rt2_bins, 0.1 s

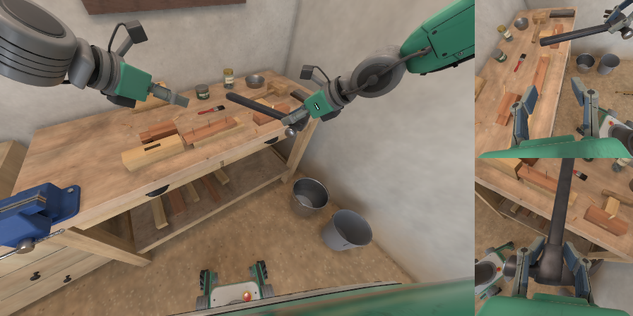R 500 -223 702, 49 41 -77, 64 -77 0, 33. L 502 91 792, 54 -54 -64, -71 -70 0, 59. Base. Camera 121 -13 987, 65 -8 -76, -13 -99 0

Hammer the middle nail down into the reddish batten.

0 128 128 128 128 128 128 204 128 128 128 128 128 128 126 131 111 136
